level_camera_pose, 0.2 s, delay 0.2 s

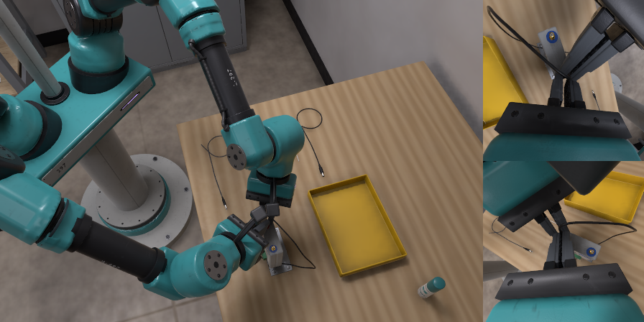R -6 791 294, 54 57 62, 75 0 -66, 2. L 11 808 328, -12 88 -47, -97 0 25, 7. Camera 939, -5 87 50, 100 6 0
R499698324554557562575500434002 L503702332488588453403500525007

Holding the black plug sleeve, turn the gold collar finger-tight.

R499698324554557562575500434000 L505702330461588471441501581000
